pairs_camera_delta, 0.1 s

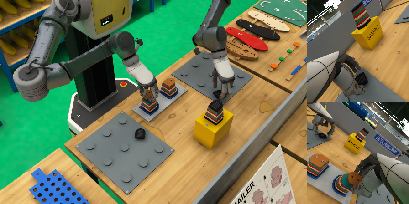R -25 -32 1290, 0 67 74, 72 51 -46, 36, tips 14 24 134, 26 76 135, 7 75 135, -12 47 60. L 282 -50 1396, 0 67 74, -42 -67 61, 49, tips 13 -18 134, 26 -84 136, 7 -84 135, -11 -43 71. Base. Camera 1837, 0 -67 -74

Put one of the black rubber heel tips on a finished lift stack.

R: position x=+5 y=+1 z=+8 grip=-15 thumb thumb_x=+0 thumb_y=+19 thumb_z=-5 index index_x=-1 index_y=-10 index_z=-2 middle middle_x=+0 middle_y=-9 middle_z=-3 ring ring_x=+0 ring_y=+0 ring_z=+0 | L: position x=+0 y=+9 z=+9 rotation rx=-0.1 ry=+0.1 rz=-0.1 grip=-4 thumb thumb_x=+0 thumb_y=-4 thumb_z=-1 index index_x=-1 index_y=+2 index_z=+0 middle middle_x=+0 middle_y=+3 middle_z=+0 ring ring_x=+0 ring_y=+0 ring_z=+0 | base forward=+0 left=+0 turn_left=+0.0
